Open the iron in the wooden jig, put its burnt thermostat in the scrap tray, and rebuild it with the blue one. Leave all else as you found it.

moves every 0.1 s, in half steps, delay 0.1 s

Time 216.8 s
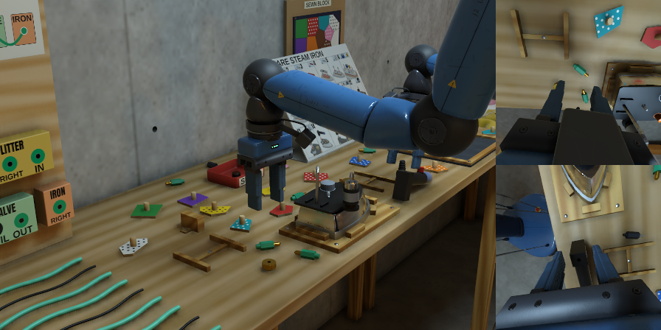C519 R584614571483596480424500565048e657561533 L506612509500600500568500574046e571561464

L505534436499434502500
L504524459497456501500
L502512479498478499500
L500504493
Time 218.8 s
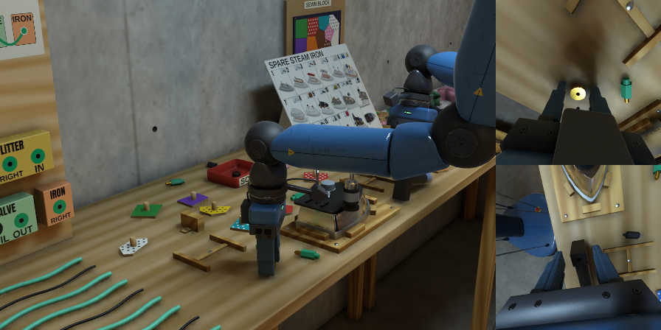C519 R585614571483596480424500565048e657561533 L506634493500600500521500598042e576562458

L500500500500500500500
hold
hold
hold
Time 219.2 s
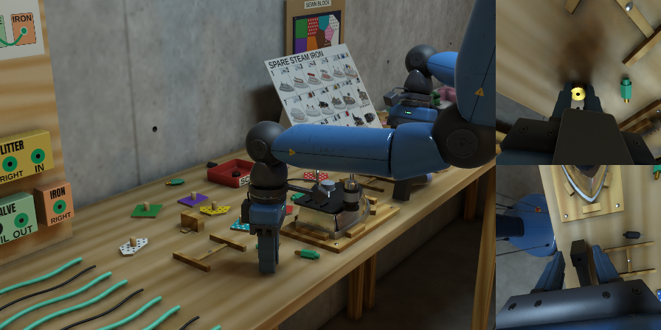C519 R585614571483596480424500565048e657561533 L506634493500600500521500598024e576562458

hold
L501500498500500500492
hold
hold
L500500500
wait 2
L500490500
L502478501500498500500
L503462509500490500500
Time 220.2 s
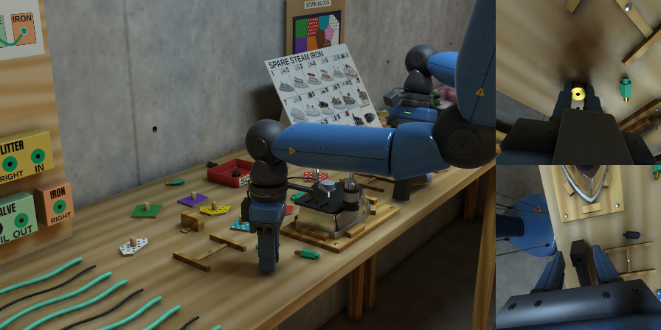C519 R585614571483596480424500565048e657561533 L506633493500600500521500598024e577563457

L507448522500480500500
L514446541500460500500
L522450561500440500500
L527454578500424500500
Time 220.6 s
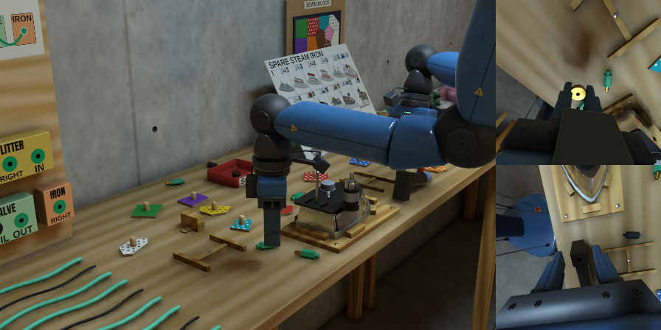C519 R585614571483596480424500565048e657561533 L509622500499600500497500600024e577563458

L529456589500412500500
L528458594500406500500
L531460593501406498500
L533460590503406499500
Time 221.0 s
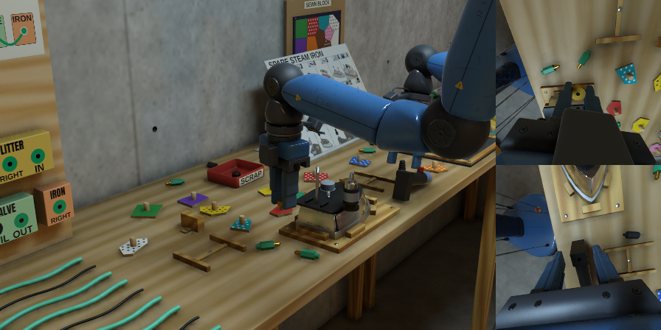C519 R585614571483596480424500565048e657561533 L515613520499600499436500577024e574561465

L535460584502406501500
L545468562500408500500
L555476532500408500500
L564486502500414500500
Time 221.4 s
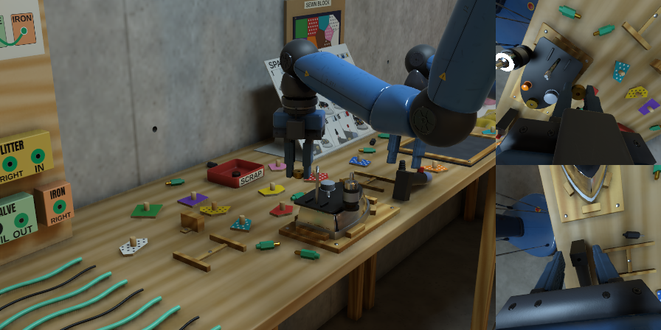C519 R584614571483596480424500565048e657561533 L524605535499600500402500518024e572559473

L564492480502424501500
L551498474502444501500
L533500479501466498500
L514500490499484497500
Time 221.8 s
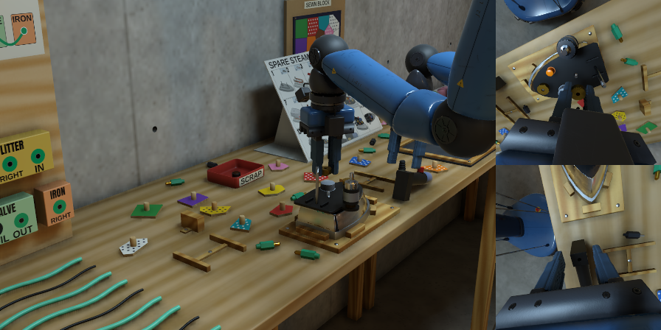C519 R585614571483596480424500565048e657561533 L537604532499600500405499469024e579562467

L504500498
hold
L500500500500500500500
L500500500
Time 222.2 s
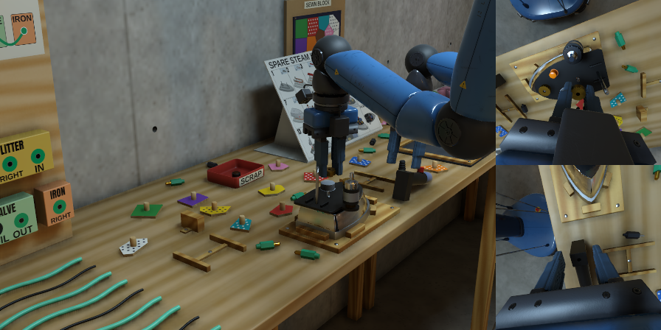C519 R584614571483596480424500565048e657561533 L538604531500600500407500464024e580562466

hold
L500504500
L500506500
L500506500
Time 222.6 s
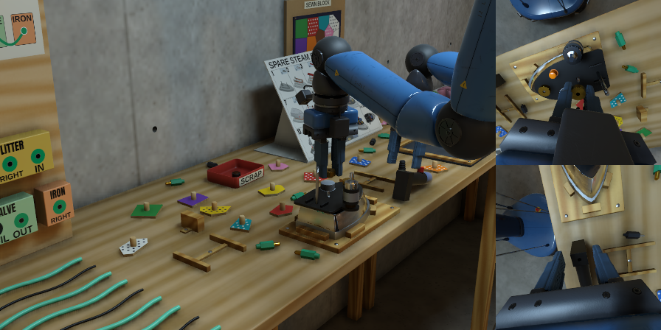C519 R585614571483596480424500565048e657561533 L538604531500600500407500464024e580562466

L500506500
L500508500
L500510500
L500512500
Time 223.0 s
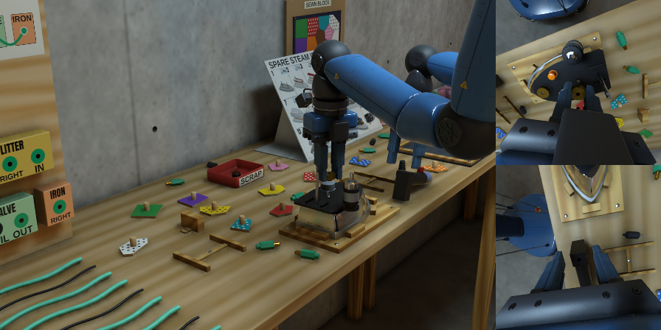C519 R585614571483596480424500565048e657561533 L538606531500600500407500464024e580562466

L500510500
L500510500
L500510500
L500510500
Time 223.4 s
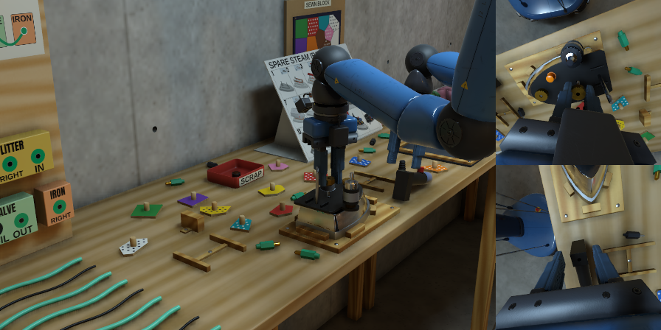C519 R585614571483596480424500565048e657561533 L537609531500600500407500464024e580562465

L500510500
L501510498
L500510500
L500510500
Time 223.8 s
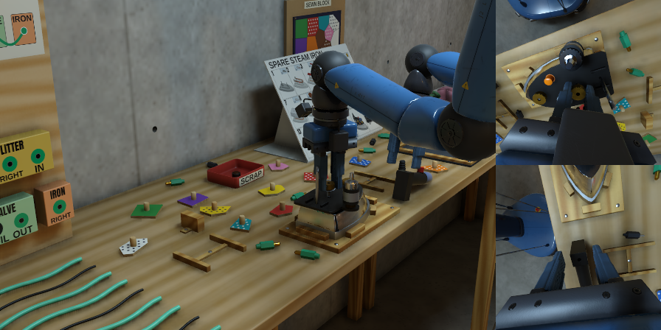C519 R585614571483596480424500565048e657561533 L538611531500600500407500464024e581562465

L500510500
L500510500
L500510500
L500508500
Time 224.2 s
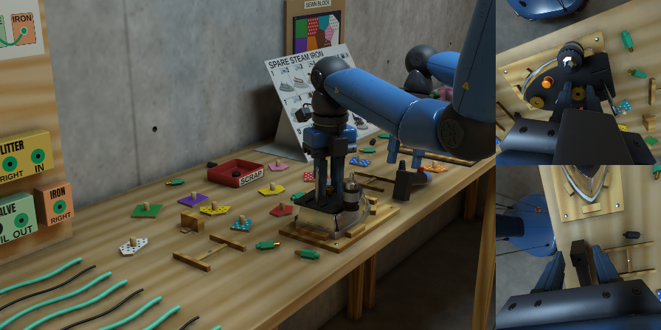C519 R585614571483596480424500565048e657561533 L537614531500600500407500464024e581562465

L500504500
hold
hold
L500502500500546500500
